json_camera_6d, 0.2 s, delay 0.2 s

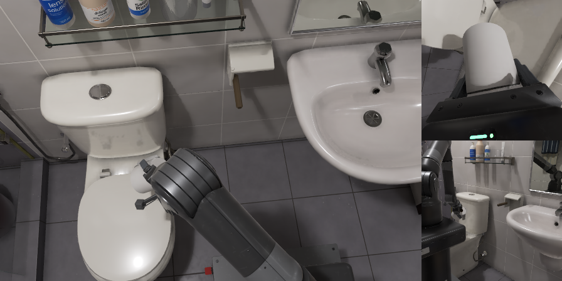R -184 103 1332, -38 -27 88, -63 -62 -46, 89. Camera 1511, -1 -38 -92
{"arm": {"position": [-0.184, 0.103, 1.332], "rotation": [-0.670, 0.739, -0.068, -0.635, -0.618, -0.463], "gripper": 0.089}}

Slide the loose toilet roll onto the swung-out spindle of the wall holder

{"arm": {"position": [-0.124, 0.079, 1.309], "rotation": [-0.899, 0.393, -0.195, -0.288, -0.864, -0.414], "gripper": 0.086}}
